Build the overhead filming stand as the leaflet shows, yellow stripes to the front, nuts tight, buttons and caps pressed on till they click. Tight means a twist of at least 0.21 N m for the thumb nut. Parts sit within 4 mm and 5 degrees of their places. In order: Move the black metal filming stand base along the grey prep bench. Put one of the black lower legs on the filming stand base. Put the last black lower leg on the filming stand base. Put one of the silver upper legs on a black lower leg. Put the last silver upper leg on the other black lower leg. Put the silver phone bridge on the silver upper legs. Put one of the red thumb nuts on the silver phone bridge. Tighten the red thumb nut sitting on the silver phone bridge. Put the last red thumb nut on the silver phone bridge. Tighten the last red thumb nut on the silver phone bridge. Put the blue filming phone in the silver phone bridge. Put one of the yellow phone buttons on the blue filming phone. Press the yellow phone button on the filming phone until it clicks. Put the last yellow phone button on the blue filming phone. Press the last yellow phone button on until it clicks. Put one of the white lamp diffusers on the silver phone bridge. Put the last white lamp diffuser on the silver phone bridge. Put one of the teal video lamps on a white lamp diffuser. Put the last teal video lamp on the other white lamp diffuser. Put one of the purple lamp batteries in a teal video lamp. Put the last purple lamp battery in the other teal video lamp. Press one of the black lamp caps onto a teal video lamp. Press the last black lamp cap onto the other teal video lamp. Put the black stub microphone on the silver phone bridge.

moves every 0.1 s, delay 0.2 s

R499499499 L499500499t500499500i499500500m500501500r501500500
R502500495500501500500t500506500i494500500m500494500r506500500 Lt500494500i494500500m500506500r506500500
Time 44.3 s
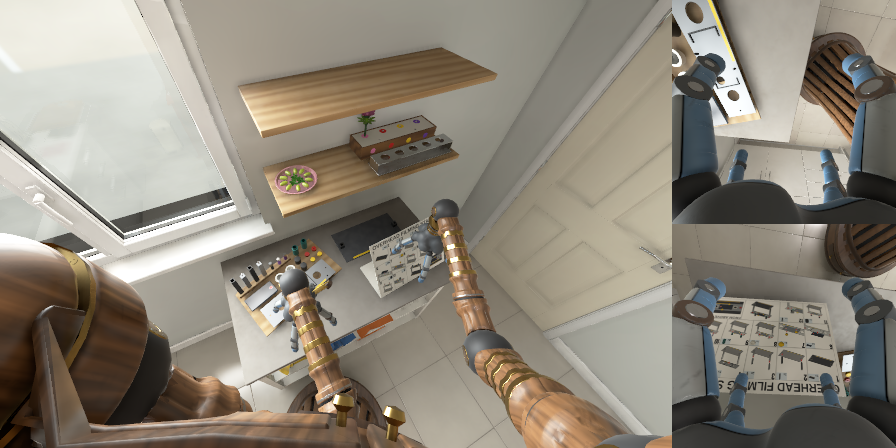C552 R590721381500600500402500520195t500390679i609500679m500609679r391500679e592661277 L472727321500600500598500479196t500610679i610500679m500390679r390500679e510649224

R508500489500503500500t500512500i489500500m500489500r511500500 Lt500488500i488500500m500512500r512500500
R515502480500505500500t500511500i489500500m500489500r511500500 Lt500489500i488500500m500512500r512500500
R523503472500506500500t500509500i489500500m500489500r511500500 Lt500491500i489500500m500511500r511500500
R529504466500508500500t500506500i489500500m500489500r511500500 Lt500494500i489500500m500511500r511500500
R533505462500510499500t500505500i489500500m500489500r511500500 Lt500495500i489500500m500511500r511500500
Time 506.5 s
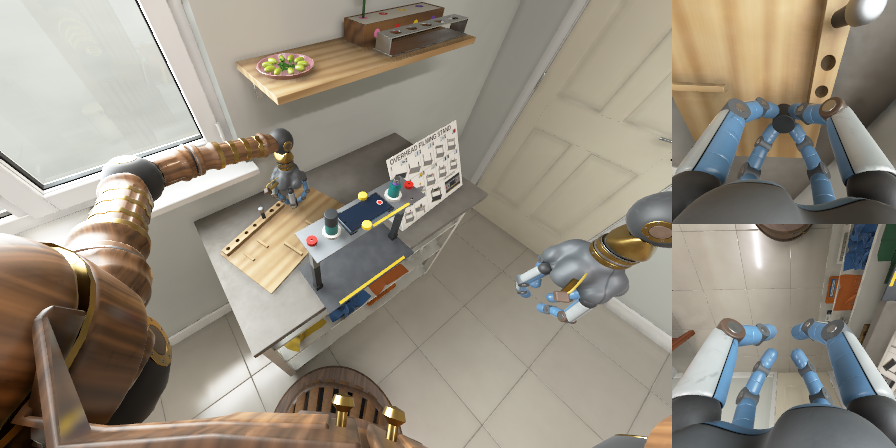C552 R622638306500600500518500598038t500471679i528500679m500529678r472500679e673575215 L456686427500600500402500478027t500523678i523500678m499477678r477500678e390590349

L500495499
hold
hold
L499499499
L502497496
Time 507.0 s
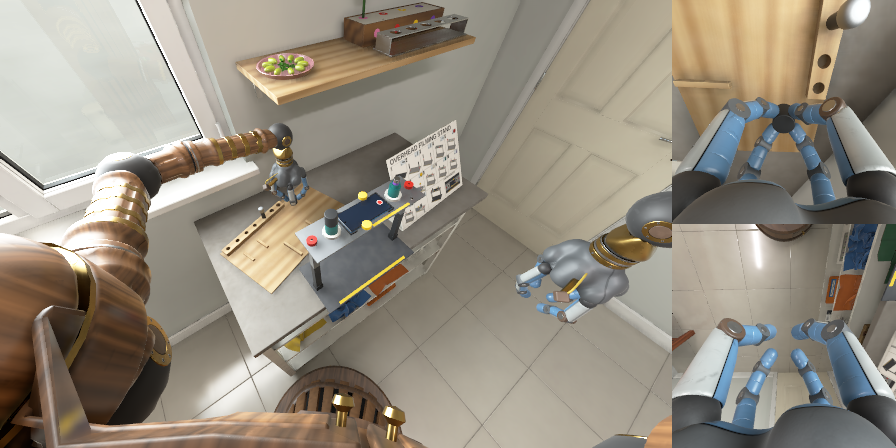C552 R622638306500600500518500598038t500471679i528500679m500529678r472500679e673575215 L456682427500600500402500478027t500523678i523500678m499477678r477500678e390588349

L506494490
L512490483e499495501
L518486476e498491501
L524482470e498491501
L528480465e499492501
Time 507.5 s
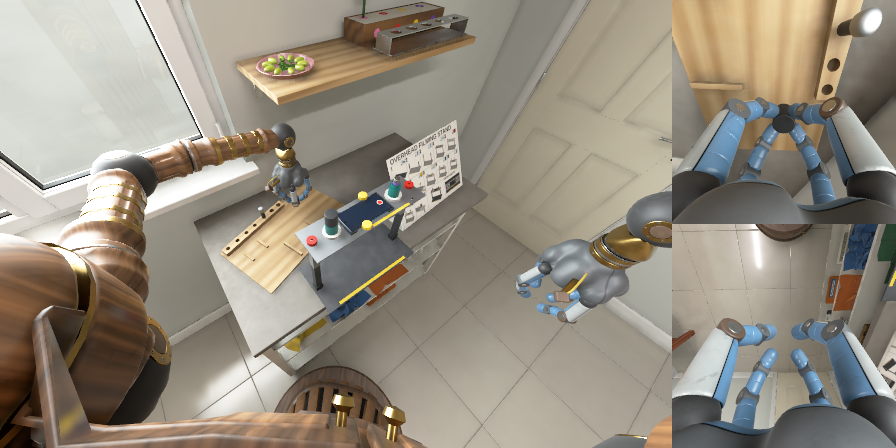C552 R622638306500600500518500598038t500471679i528500679m500529678r472500679e674575215 L460679422500600500402500478027t500523678i523500678m499477678r477500678e388586349

L529478464e502492503
L529477465e504492504
L529476466e506492505
L529474469i476501486m501522487r522499487e509490507
L527471474e513489509
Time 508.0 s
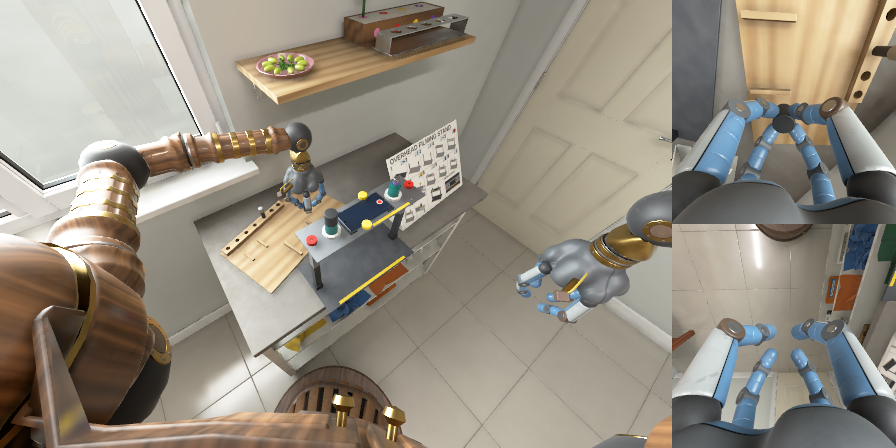C552 R622637306500600500518500598038t500471679i528500679m500529678r472500679e673575215 L477666402500600501402500478027t500522678i523500678m499477678r477500678e387580350

L526469479e513488509
L525465485e515485510
L523462490e518483511
L524458493e521479512
L524456496e520476511
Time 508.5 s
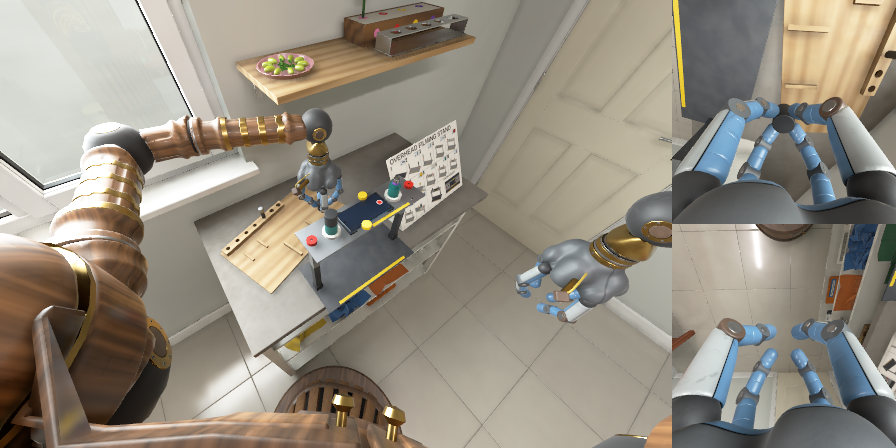C552 R622638306500600500518500598038t500471679i528500679m500529678r472500679e673575215 L491649392500600501402500478027t500523678i523500678m500477677r477500678e394572354

L526457496
L527458495
L528459494i475500485
L529461493e528478509
L531464491e532478509
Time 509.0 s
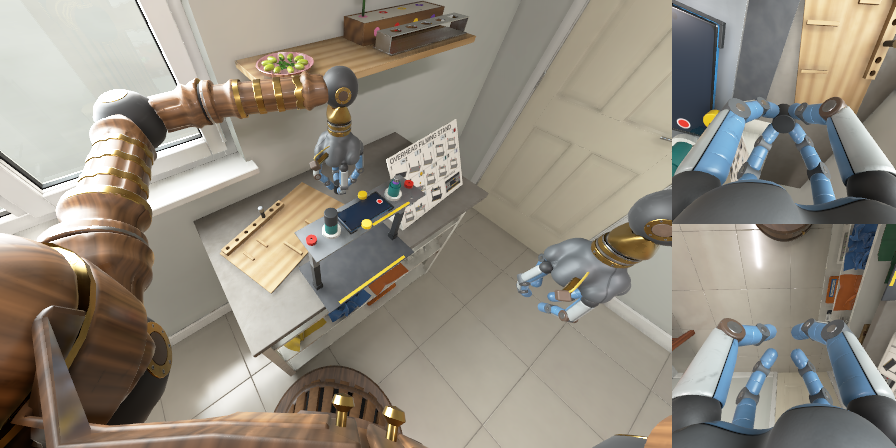C552 R622637306500600500518500598038t500471679i528500679m500529678r472500679e673574215 L506624390500600500402500478026t500523678i523500678m500477677r477500678e406559360

L533466490e533481508
L535468489e535483507
L537468487e537484506
L538469486e540484505
L538471486e539485503
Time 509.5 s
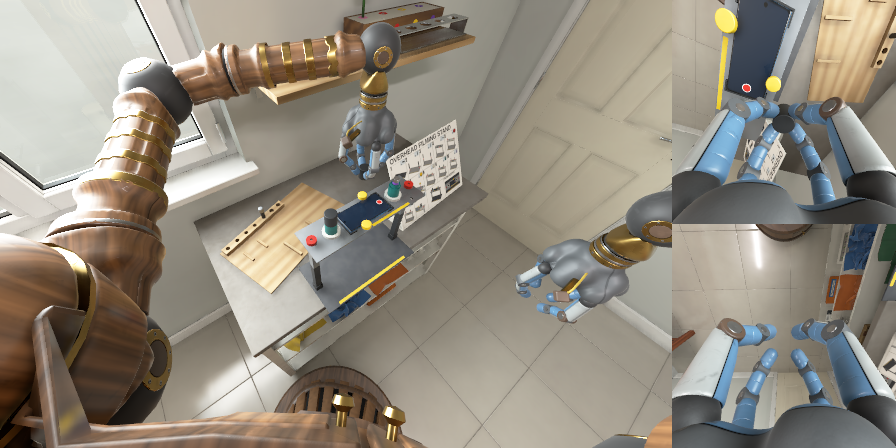C552 R621638306500600500518500598038t500471679i528500679m500529678r472500679e673575215 L526607385500600500402500478026t500523678i523500678m500477677r477500678e424548364

L534478488e536489502
L525488491e527494501
L514499494
L506507496
L501510498
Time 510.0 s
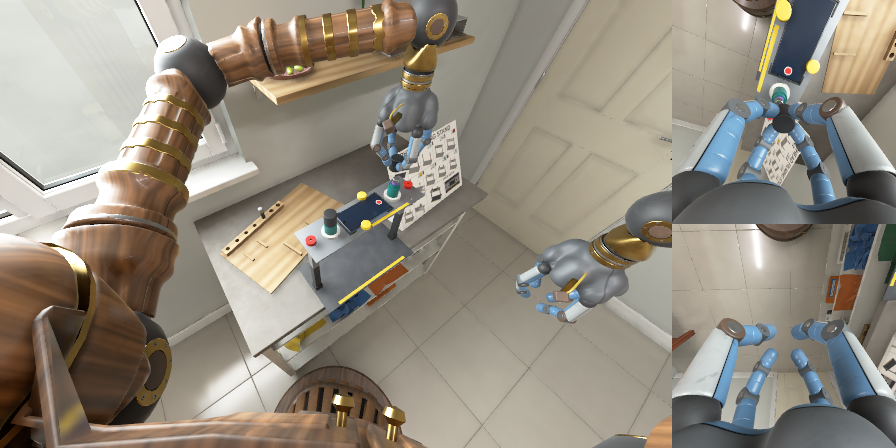C552 R621638306500600500519500598038t500471679i528500679m500529678r472500679e673575216 L541598380500600500402500478026t500522678i523500678m500477677r477500678e438542365

L499509499
L499506499
hold
hold
hold
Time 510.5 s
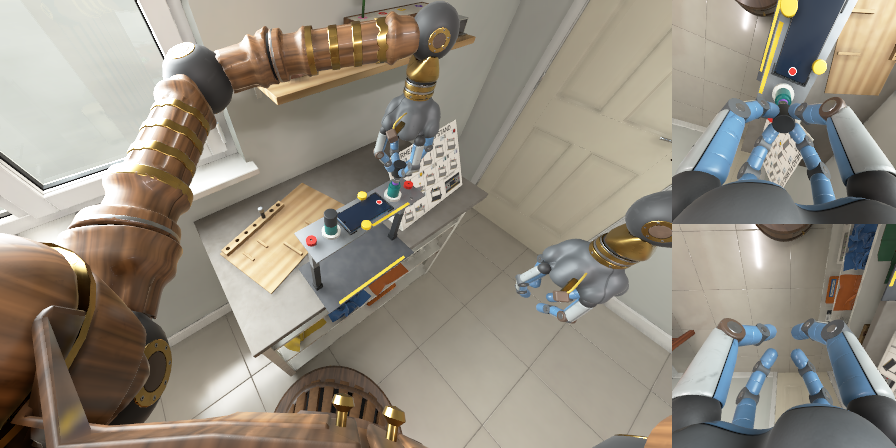C552 R621638306500600500518500598038t500471679i528500679m500529678r472500679e673575215 L543602379500600500402500478026t500523678i523500678m500477677r477500678e440545365

hold
hold
hold
L497499499
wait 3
L499501499
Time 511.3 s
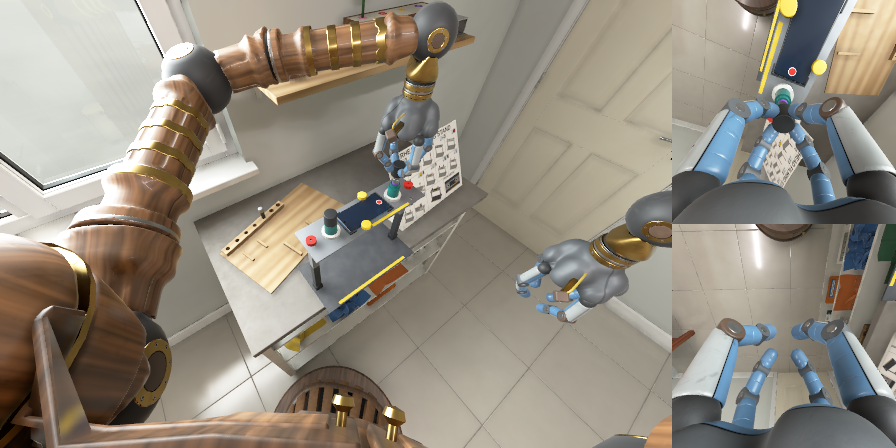C552 R621638306500600500518500598038t500471679i528500679m500529678r472500679e673575215 L542602379500600500402500478026t500523678i523500678m500477677r477500678e439545365

L499503498
L499505498i474500484r522500488
L499505498
L499505499
L499504499
L498504499
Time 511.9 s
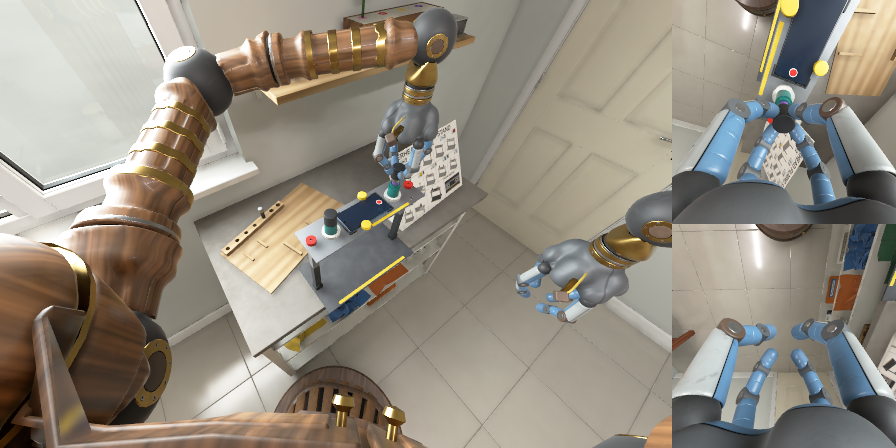C552 R621638306500600500518500598038t500471679i528500679m500529678r472500679e673575215 L543604379500600500402500478026t500523678i523500678m499477677r477500678e440546365

L498504499
L498505499
L499505498e502500500
L499504498
L499503499
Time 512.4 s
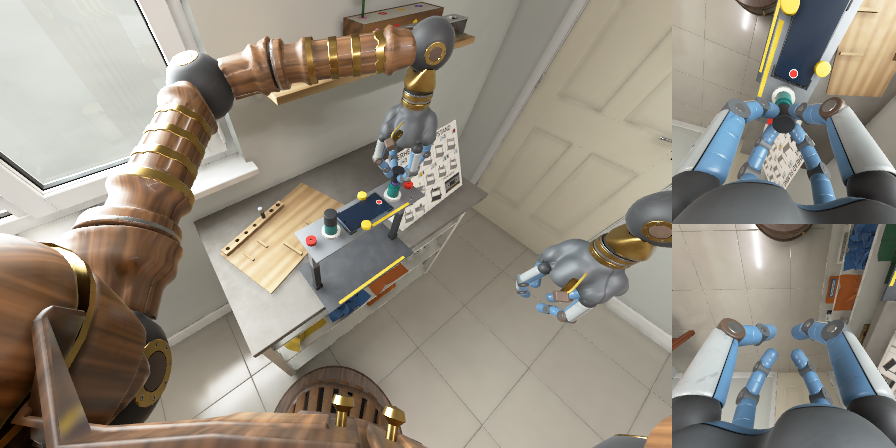C552 R621638306500600500518500598038t500471679i528500679m500529678r472500679e673575215 L543607379500600500402500478026t500523678i523500678m499477677r477500678e439548366

L498504499
L498505499
L498504499
L499504499
L499504499
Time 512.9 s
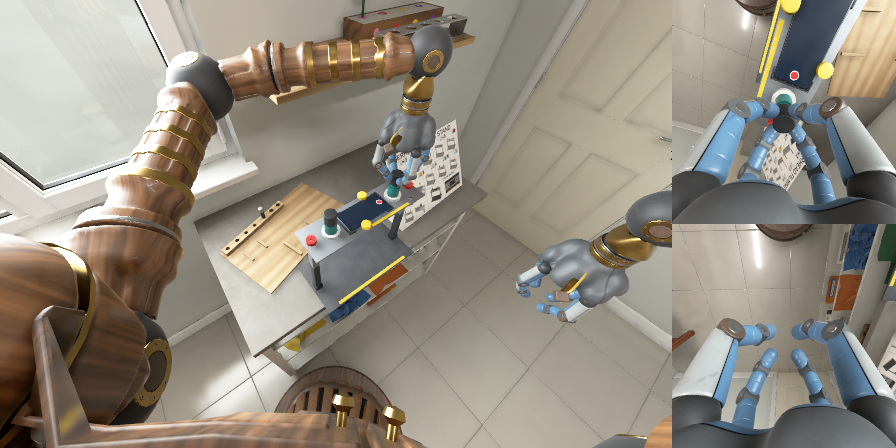C552 R621638306500600500518500598038t500471679i528500679m500529678r472500679e673575216 L543610379500600500402500478026t500523678i523500678m499477677r477500678e439549366

L498504499
L498504499
L498505499
L499506499
L499507500
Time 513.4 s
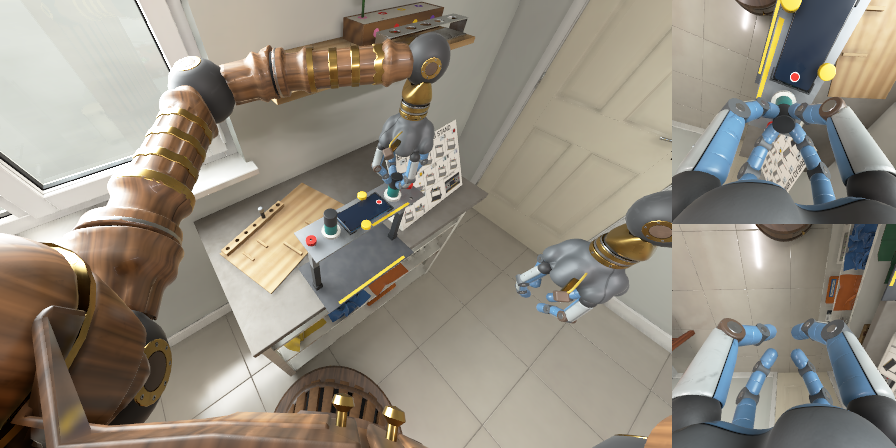C552 R621638306500600500518500598038t500471679i528500679m500529678r472500679e673575216 L543612379500600500402500478026t500522678i523500678m499477677r477500678e439550366

L498508500t499484491i474501484m501523487r523499487
hold
L498507499i475500485m501525486r525500485
Lt500483490m501525485
Li474500484
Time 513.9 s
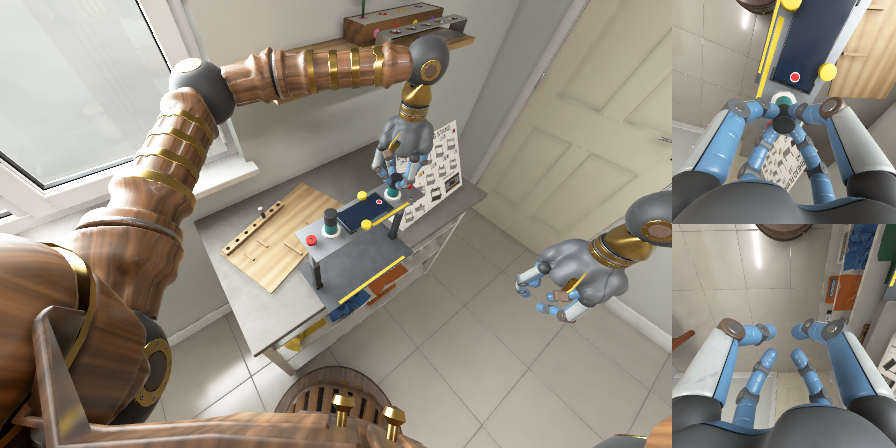C552 R621638306500600500518500598038t500471679i528500679m500529678r472500679e673575216 L543613379500600500402500478026t500522677i522500677m499477677r477500677e439551366

L499506499m501526485r526500484
L499504499
L498503499t500491495i486500493m500514493r514500493
Lt500499500i499500500m500501500r501500500
Lt500501500i501500500m500499500r499500500
Lt500501500i501500500m500499500r499500500
Lt500502499i501500499m500499499r499500499
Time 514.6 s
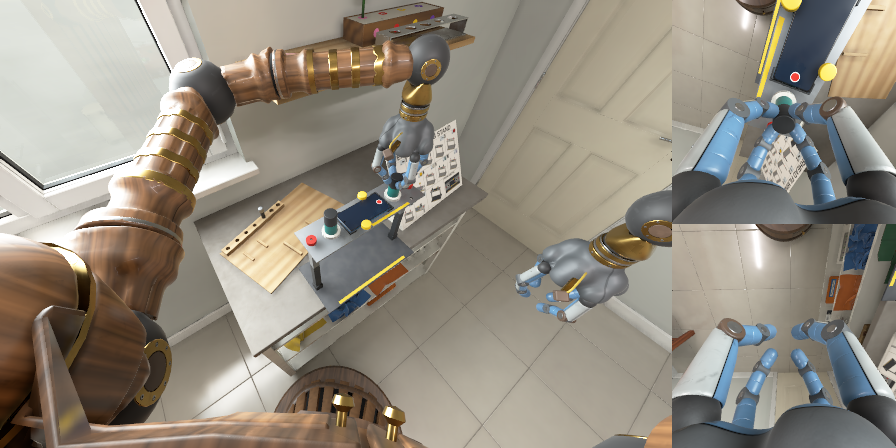C552 R621638306500600500518500598038t500471679i528500679m500529678r472500679e673575216 L543613379500600500402500478029t500524678i524500678m499475678r476500678e439551366

Lt500502499i502500499m500498499r498500499
Lt500507500i507500500m500493500r494500500
Lt500507501i508500501m501492501r492500501
Li506500502m501495502r494500502
Lt500502501
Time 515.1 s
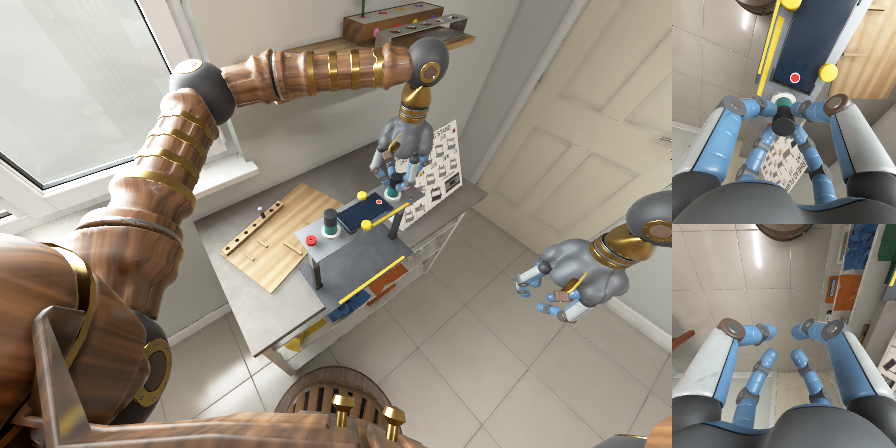C552 R621637306500600500518500598038t500471679i528500679m500529678r472500679e673575215 L543614379500600500402500478039t500529677i528500677m499471677r472500677e439551366

L499495499
L499487499
L497480499e502490499
L494476500e499486498
L486477500t500496500i494500500m500505500r506500500e492489498
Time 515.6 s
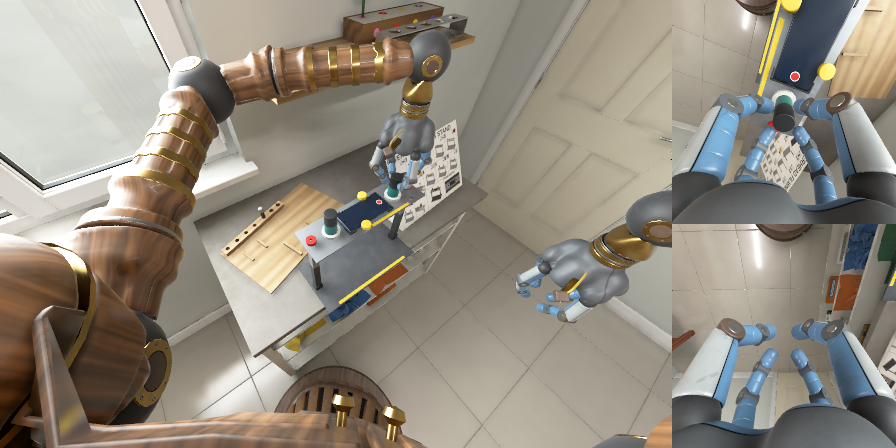C552 R621638306500600500518500598038t500471679i528500679m500529678r472500679e673575215 L542609379500600500402500478046t500532679i533500679m500467679r467500679e439549366

L476482501e483494498
L467489502t500496501m500505500e473497497
L461498502t500497499i495500498m500505498r505500498e468500496
L458507502500499500500t500492497i488500495m500512495r512500495e464506495
L456515502500498500500t500499500i500501500m500501500r501500500e463511494
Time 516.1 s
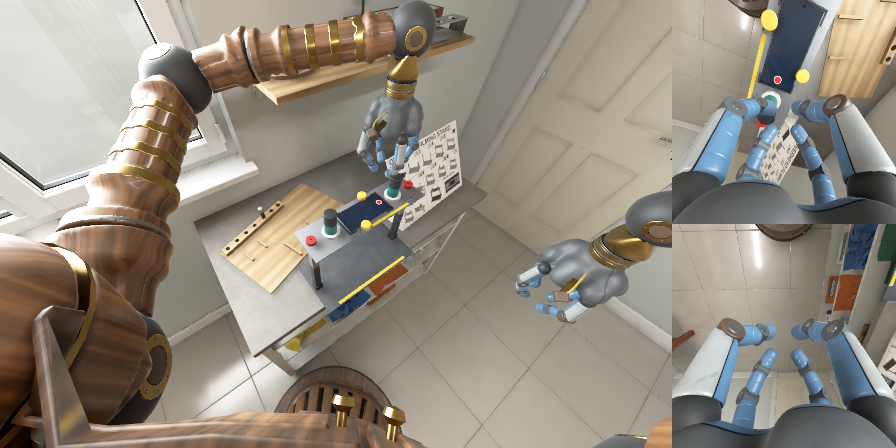C552 R621638306500600500518500598038t500471679i528500679m500529678r472500679e673575216 L531601380500600500402500478037t500528679i527500679m500472679r472500679e430545364

L455521502499498500500e460514492
L454524502499498500500
L454526502500498501500i503500501m500497501r497500501
L454527502500497501500
L454528502500497500500e461517484
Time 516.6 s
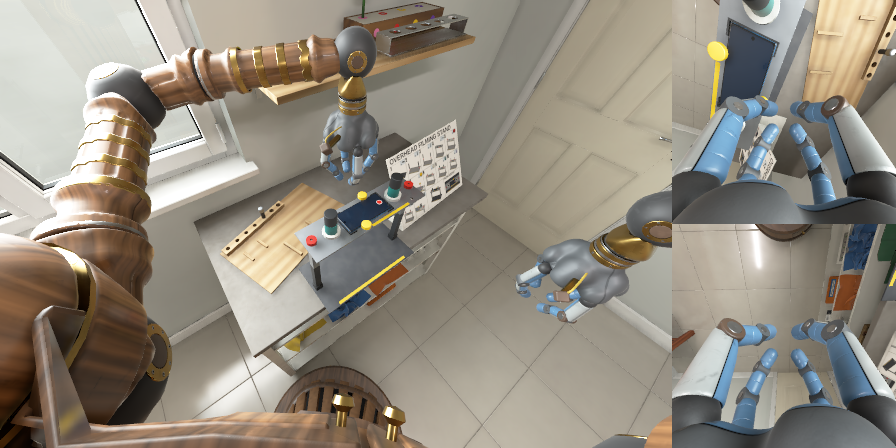C552 R621638306500600500518500598038t500471679i528500679m500529678r472500679e673575215 L505613381501600500403501475033t500526679i526500679m500474679r474500679e403553358

L453528501500497500500e462516482
L453527502e465515481
L454527502499498500500e467516480
L455527503500497500500e467516479
L455527503500497500500e469516477
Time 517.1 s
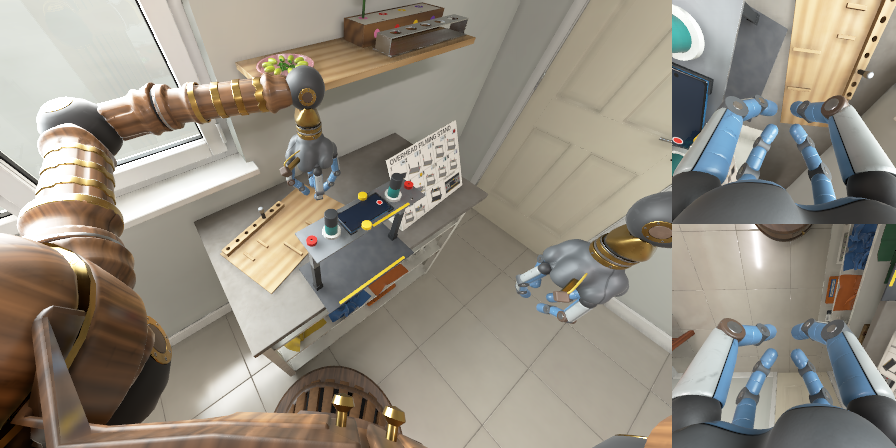C552 R622638306500600500518500598038t500471679i528500679m500529678r472500679e673575215 L483627383501600500404501471034t500526679i527500679m500473679r473500679e386560350

L455528504500497501500e473517478
L457526506500497501500e476514479
L460526509500498500500e479513480
L462525515501498500500
L464525519501498501500
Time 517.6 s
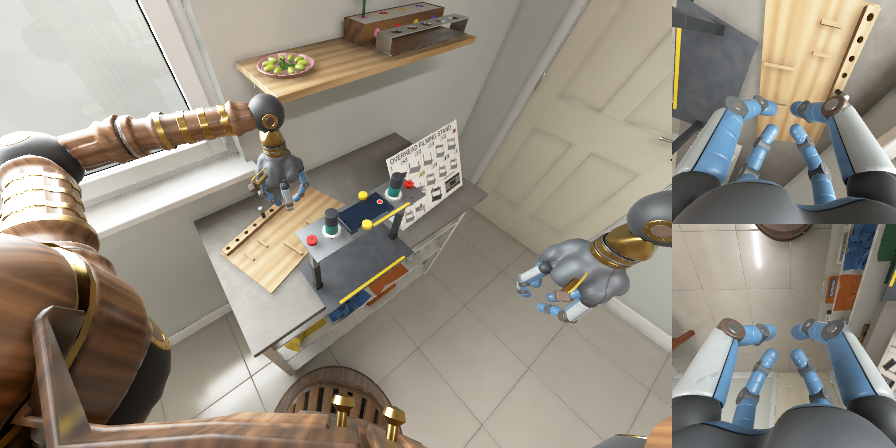C552 R622637306500600500518500598038t500471679i528500679m500529678r472500679e674575215 L460642386501600500406500466034t500527679i527500679m500473679r473500679e369568337

L465527523500498501500
L466527526500498500500e496512494
L465528527e497511495
L465527527501499501500e499511497
L466527527e502514499
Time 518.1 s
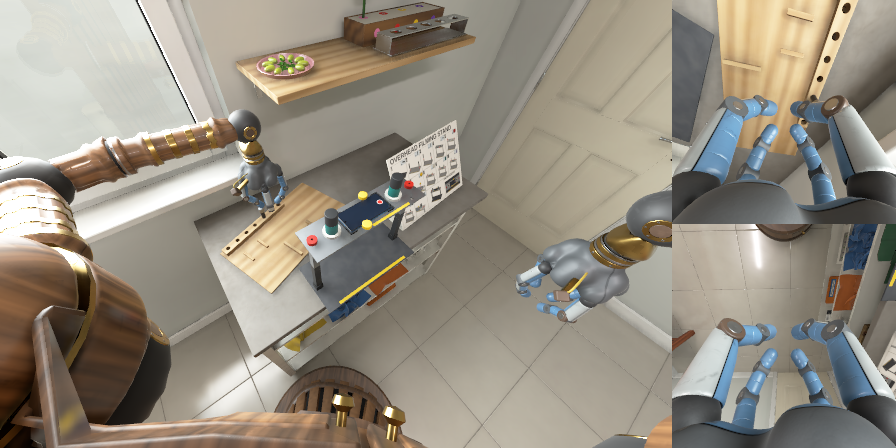C552 R622637306500600500518500598038t500471679i528500679m500529678r472500679e674575216 L440657398501600499407500463034t500527679i527500679m500473679r473500679e363576330

L473523522e503513500
L484517513e503508501
L494511505e502505501
L498507500e502504501
L500504499501500500500e502504501
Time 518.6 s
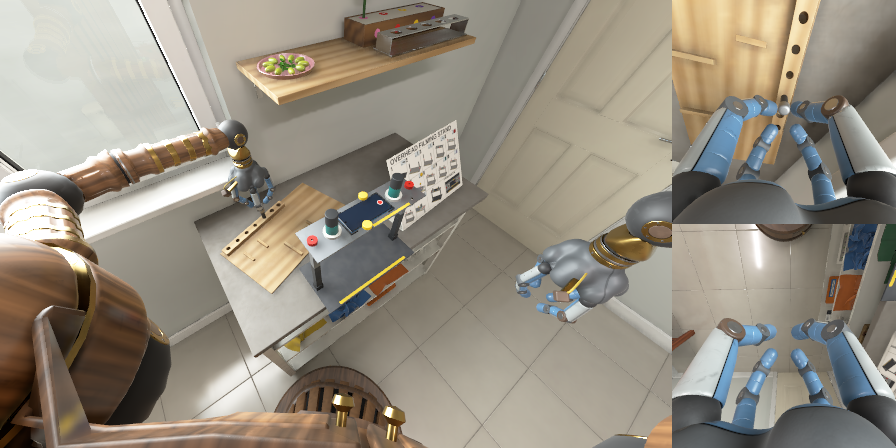C552 R622638306500600500518500598038t500471679i528500679m500529678r472500679e674575215 L426671409500600499408500462034t500527679i527500679m500473679r473500679e363583328

Le502501502
hold
hold
hold
hold
hold
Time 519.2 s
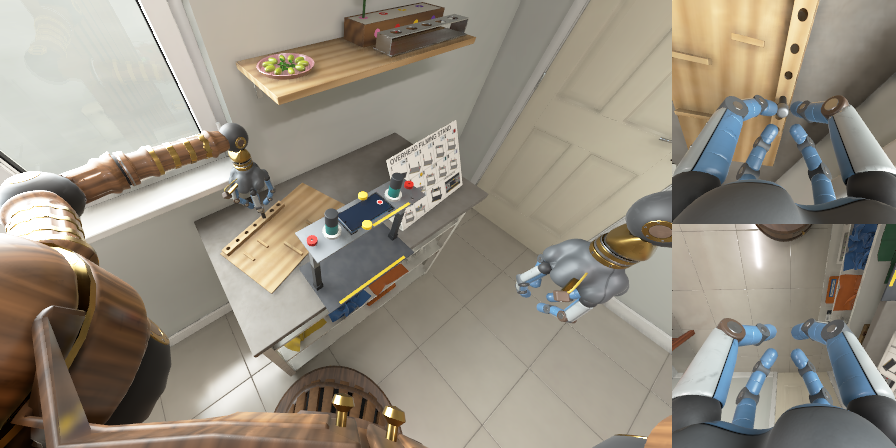C552 R622638306500600500518500598038t500471679i528500679m500529678r472500679e674575215 L426672410500600500408500462034t500527679i527500679m500473679r473500679e363583328

L501499499
hold
L501499499
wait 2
L500503499
L501507499
L501511499
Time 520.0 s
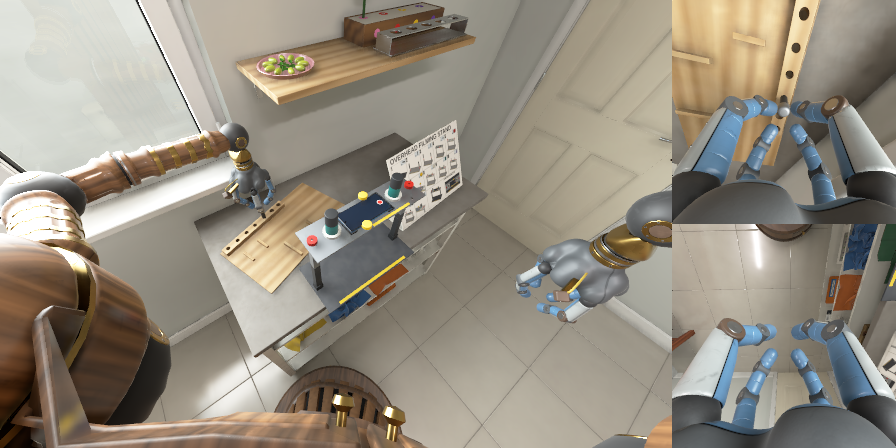C552 R622638306500600500518500598038t500471679i528500679m500529678r472500679e674575215 L427672410500600500408500462034t500527679i527500679m500473679r473500679e363583328

L500513499
L499513499
L499512499
L500509499
L500505499
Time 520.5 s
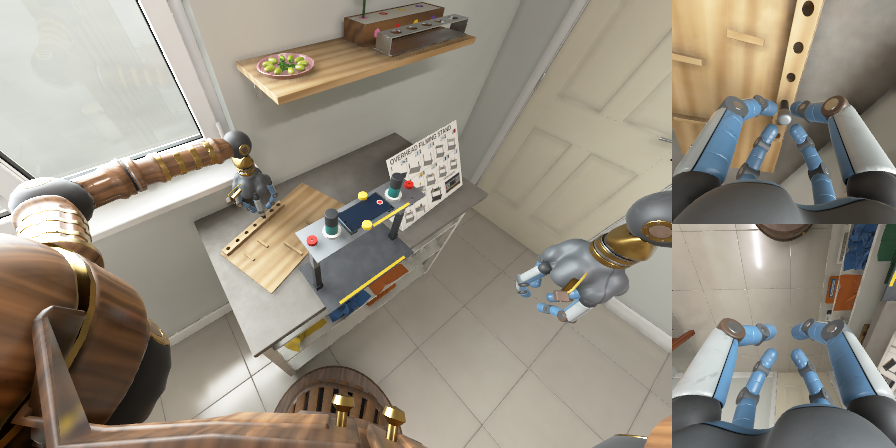C552 R622638306500600500518500598038t500471679i528500679m500529678r472500679e674575215 L427679410500600500408500462034t500527679i527500679m500473679r473500679e364588329

hold
hold
Lt500497500i497500500m500503500r503500500
Lt500492500i492500500m500508500r508500500
L500500499t500497499i496500499m500504499r504500499
Lt500488494i483500491m500517491r517500491
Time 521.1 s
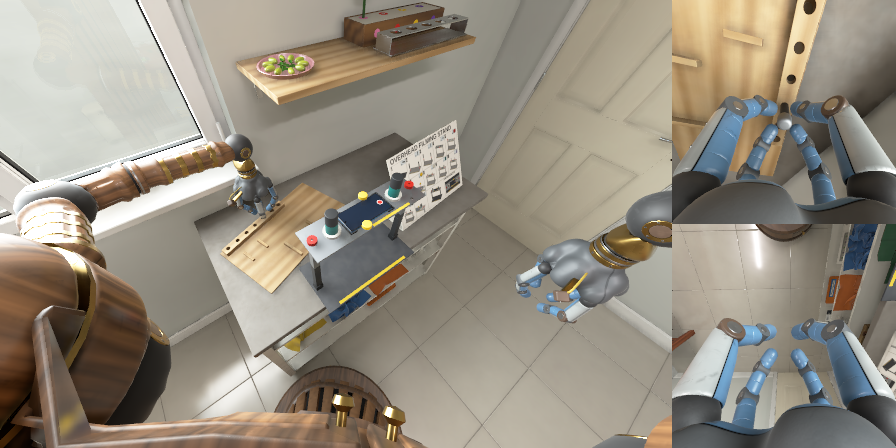C552 R622638306500600500518500598038t500471679i528500679m500529678r472500679e674575215 L427681410500600500408500462033t500526679i527500679m500473679r474500679e364589329

Lt500496500i496500500m500504500r504500500
Lt500501502i504500502m500496502r496500502
Lt500494496i489500494m500511494r512500494
Lt500482488i472500481m500527481r528500481
L499499499t500477484i466500475m500534475r534500475
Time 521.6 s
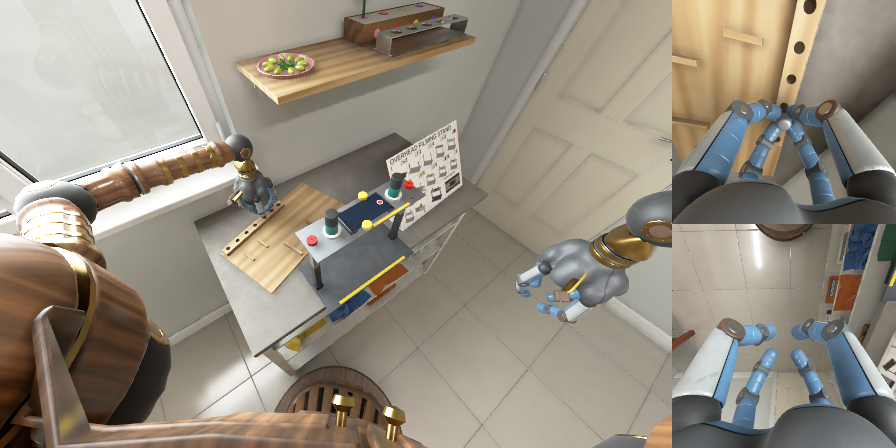C552 R622638306500600500518500598038t500471679i528500679m500529678r472500679e674575216 L427681410500600500408500462019t500519679i520500678m500480678r481500679e365589329

L499495499t500477484i466499475m500533475r533500475
L500492499r533500475
L500488499m499533476
L500486499e500490503
L500485499r533501475
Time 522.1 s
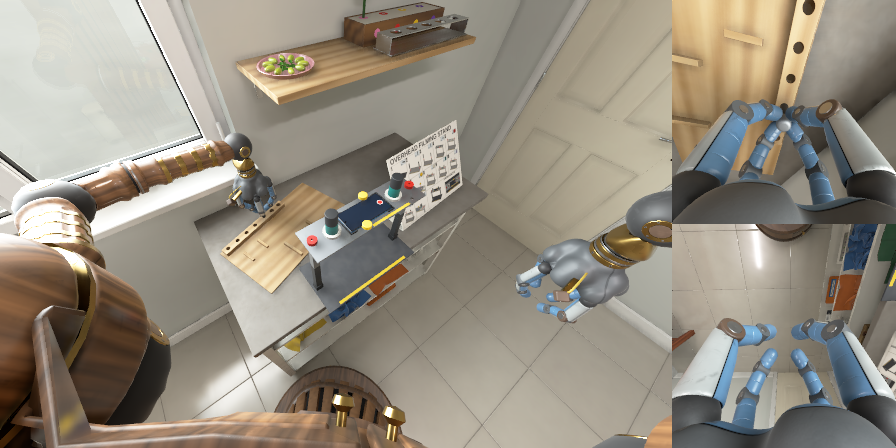C552 R622638306500600500518500598038t500471679i528500679m500529678r472500679e674575215 L427679410500600500408500462015t500517676i517501676m501483676r483500676e364588328

L500486499
L499491499
hold
hold
hold
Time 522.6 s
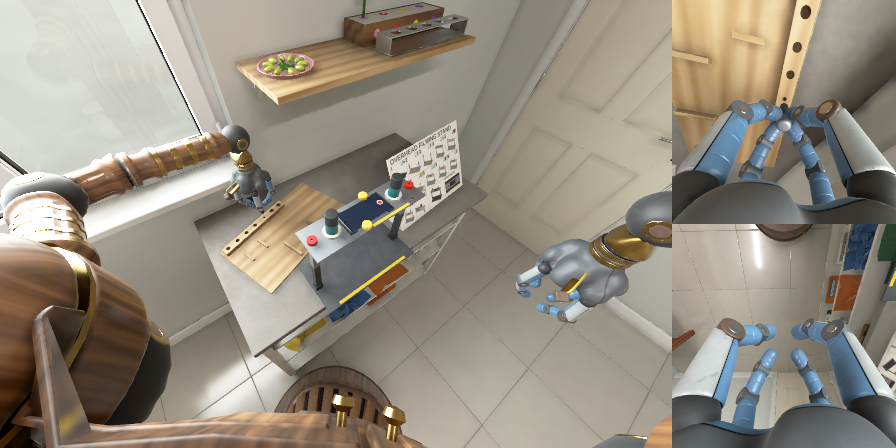C552 R622638306500600500518500598038t500471679i528500679m500529678r472500679e674575215 L427673410500600500408500462015t500517676i517501676m500483676r483500676e363584329

L507497495
L516494490
L526491485
L533489481500499500500e508495510
L540487477
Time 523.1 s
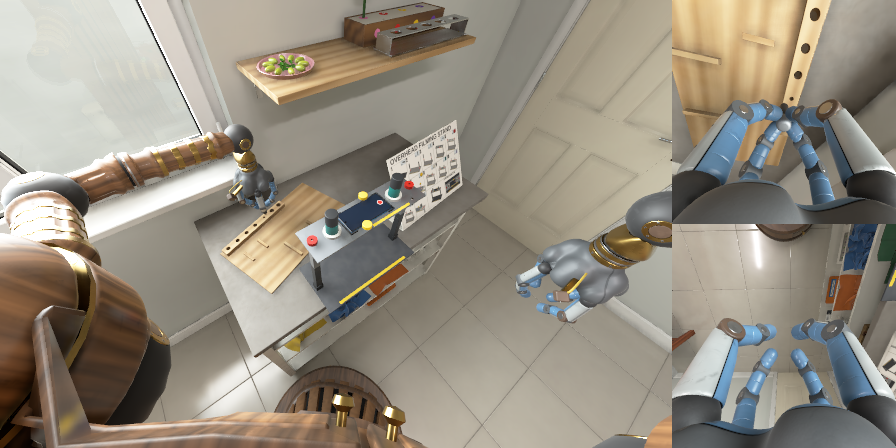C552 R622638306500600500518500598038t500471679i528500679m500529678r472500679e674575215 L434671406500600500408501462015t500517676i517501676m500483676r483500676e364584329

L544485476500499500500
L546484476499499500500
L545483477499498500500e519494519
L544481480
L543478484500498499500
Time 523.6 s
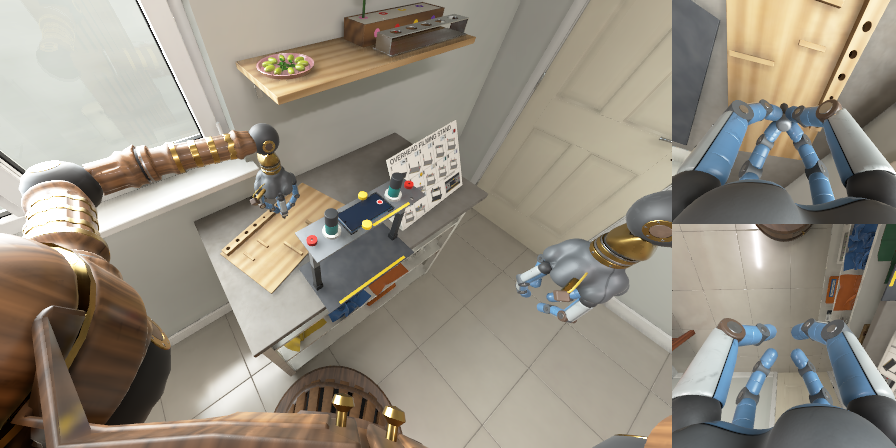C552 R622637306500600500518500598038t500471679i528500679m500529678r472500679e674575216 L457663394500600500409500459015t500517676i517501676m500483676r483500676e371581337

L541476488
L540473492499498500500e528487523
L540470497499498500500
L541468501500498499500
L539467503500498500500
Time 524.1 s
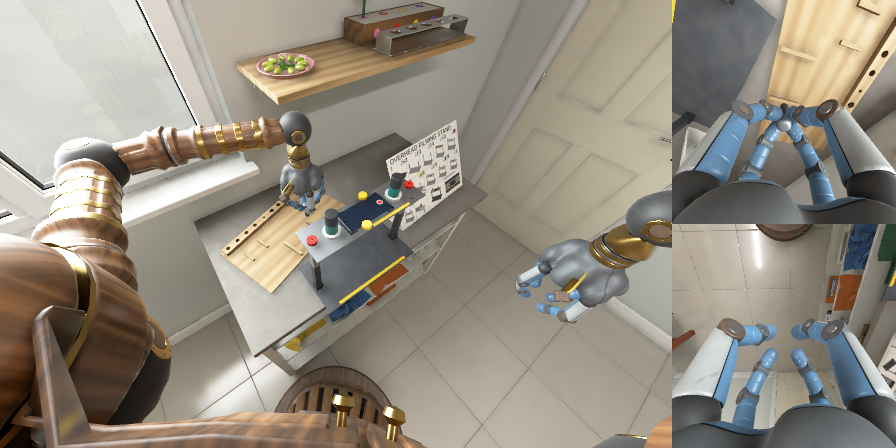C552 R622638306500600500518500598038t500471679i528500679m500529678r472500679e674575216 L480649389500600500410500456015t500517676i517501676m500483676r483500676e384575348

L539466505500498500500e537483521
L540466507500498499500e540481520
L541466508500498499500e540480518
L540466508500498500500
L541466507500497500500
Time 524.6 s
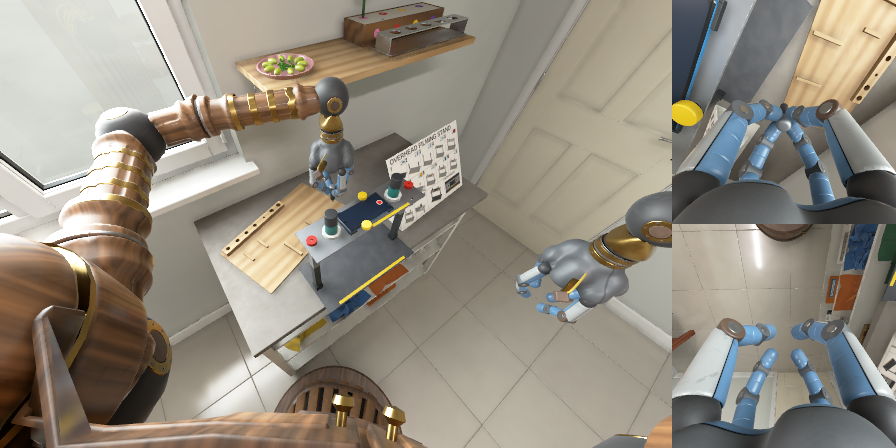C552 R622638306500600500518500598038t500471679i528500679m500529678r472500679e673575215 L503631393500600500412500452015t500517676i517501676m500483676r483500676e404565359

L542467506
L541469506501498499500t500479485i466499474r533502475e545482510
L541470504501498499500e543479507
L541471502501498499500
L541474497
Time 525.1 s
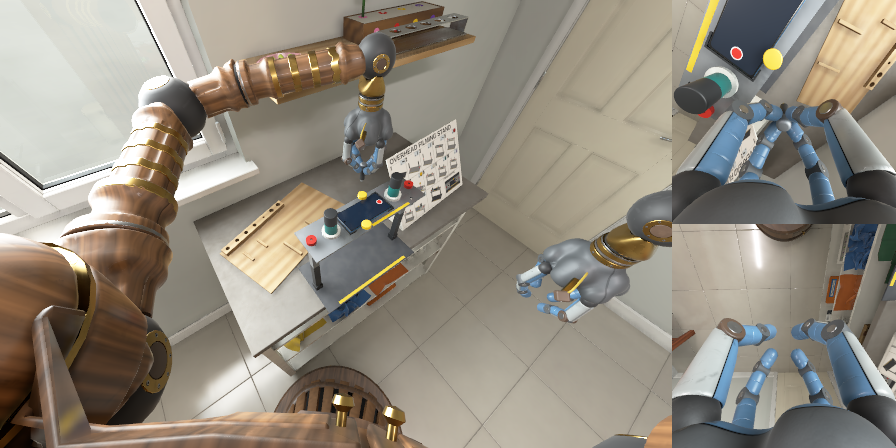C552 R621638306500600500518500598038t500471679i528500679m500529678r472500679e673575215 L526613396500600500414499449015t500517676i517501676m500483676r483500676e427555365

L540477493501499500500
L539482487e541490500
L536487481500499499500e536492499
L529493473e525494498
L522499468e520499499
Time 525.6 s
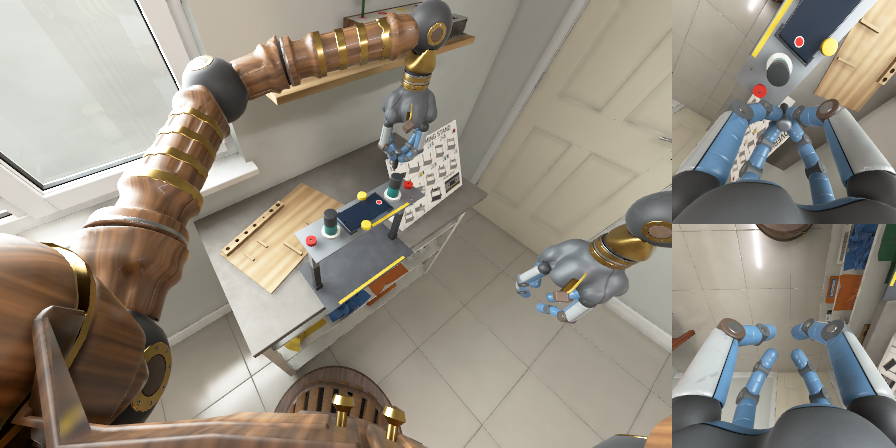C552 R621638306500600500518500598038t500471679i528500679m500529678r472500679e673575215 L548603392500600499415499447015t500517676i517501676m500483676r483500676e448549366

L514505468
L508511471
L503515481
L500516490500500500500
L499514496
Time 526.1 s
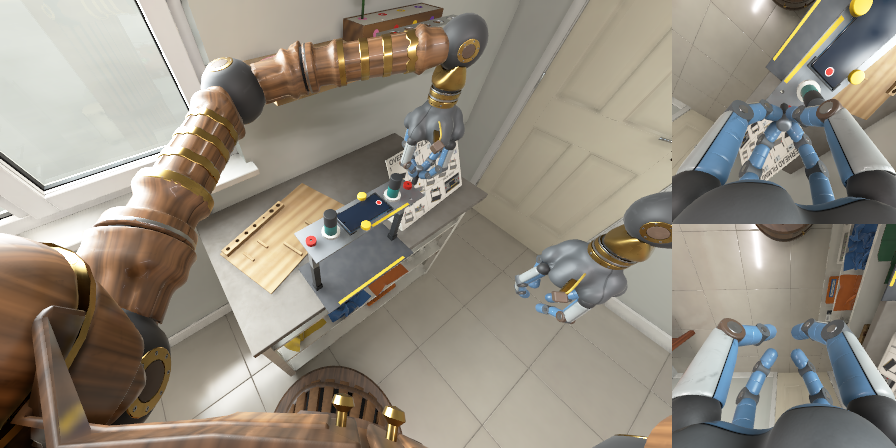C552 R621638306500600500518500598038t500471679i528500679m500529678r472500679e673575216 L557607377500600500415500447015t500517676i517501676m500483676r483500676e453551366

L499509498
L499504498
hold
L498499499
hold
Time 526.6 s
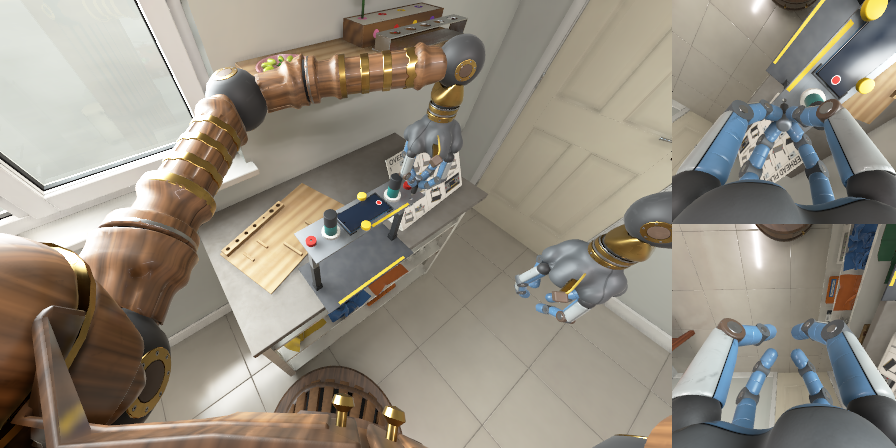C552 R621638306500600500518500598038t500471679i528500679m500529678r472500679e673575215 L557612376500600500416500446015t500517676i517501676m500483676r483500676e453554366

hold
hold
L498499499
L497499499
hold
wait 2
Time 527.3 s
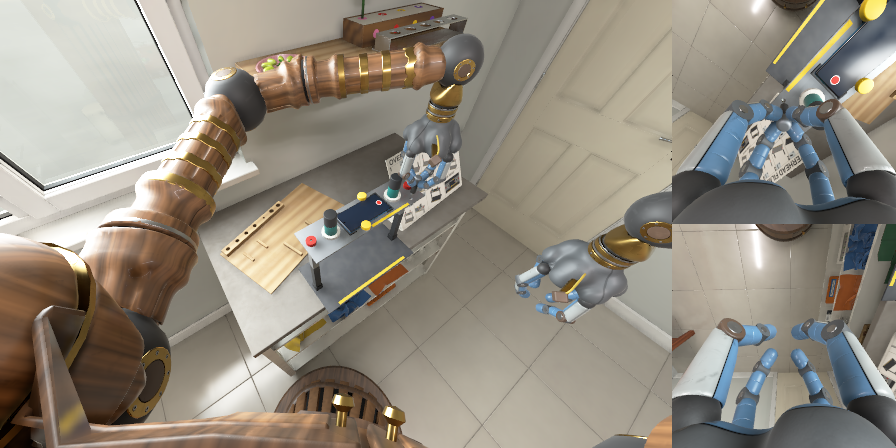C552 R621638306500600500518500598038t500471679i528500679m500529678r472500679e673575216 L556612376500600500416500446015t500517676i517501676m500483676r483500676e453554366

L499501499
L499503499
L499504499t500479486r534502474e503501500
L499505499e503501500
L499505499e503503500
L498505498e503505500
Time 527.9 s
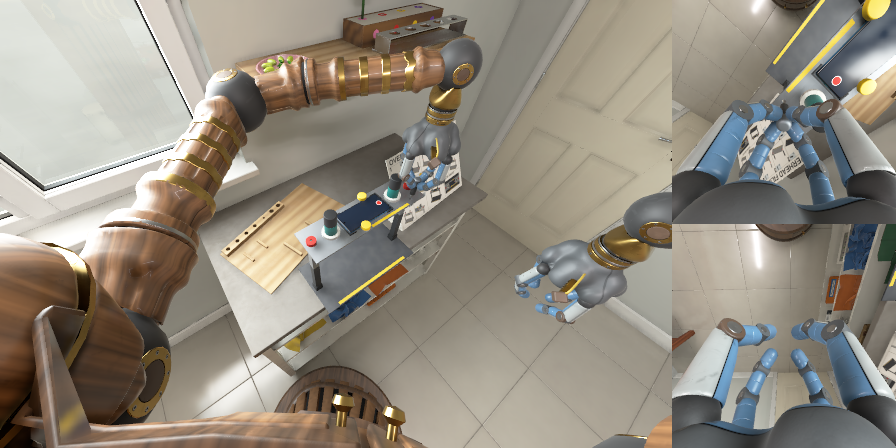C552 R621639306500600500518500598038t500471679i528500679m500529678r472500679e673576215 L557614377500600500416500446015t500517676i517501676m500483676r483500676e453555366

L498504499e503504500
L499503499e503504500
L499504499e502504500
L498505499e502503500
L498504499
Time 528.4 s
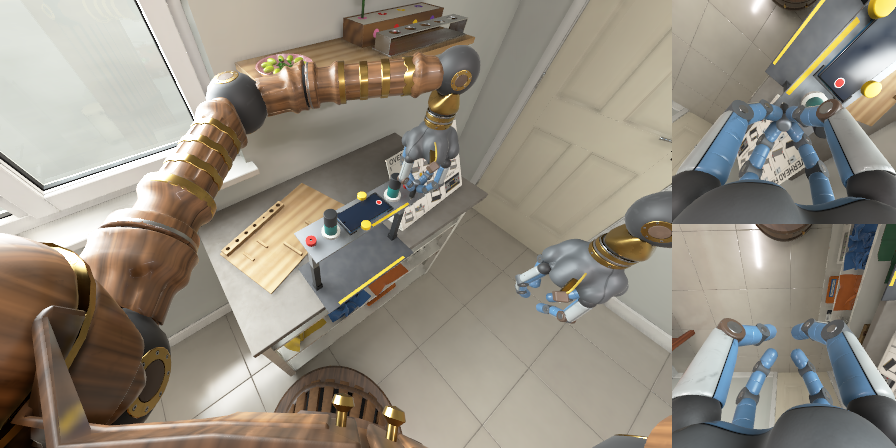C552 R621638306500600500518500598038t500471679i528500679m500529678r472500679e673575216 L557617376500600500416500446015t500517676i517501676m500483676r483500676e453556366

L499504499
L499505499
L498504499
L498503499
Lm499532477
